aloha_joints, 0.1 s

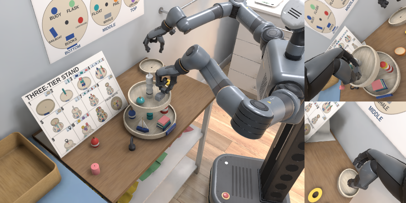R joints 78 76 -71 109 68 -65 57, 650 -227 174, 0 0 -100, 100 0 0, 49, tips 17 14 124, 26 79 125, 6 80 124, -13 40 67. L joints 104 81 -89 135 66 -68 66, 537 130 215, 12 18 -98, -96 26 -7, 7, tips 16 -30 123, 25 -63 125, 6 -45 63, -13 -42 57. Torso joints 542. Base. Camera 393 1017 970, 16 -72 -68, -98 -21 0
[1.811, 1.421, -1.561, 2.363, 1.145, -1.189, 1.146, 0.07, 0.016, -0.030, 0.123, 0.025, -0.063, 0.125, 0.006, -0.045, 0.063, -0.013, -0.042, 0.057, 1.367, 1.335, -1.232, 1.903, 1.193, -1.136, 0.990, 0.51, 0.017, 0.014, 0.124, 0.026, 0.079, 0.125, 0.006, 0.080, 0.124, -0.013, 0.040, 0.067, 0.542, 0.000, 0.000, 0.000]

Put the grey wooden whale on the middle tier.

[1.803, 1.431, -1.563, 2.362, 1.141, -1.182, 1.135, 0.00, 0.019, -0.040, 0.121, 0.024, -0.054, 0.122, 0.006, -0.045, 0.063, -0.013, -0.041, 0.058, 1.367, 1.335, -1.232, 1.902, 1.193, -1.136, 0.989, 0.51, 0.017, 0.014, 0.124, 0.026, 0.079, 0.124, 0.006, 0.080, 0.124, -0.013, 0.040, 0.067, 0.542, 0.000, 0.000, 0.000]
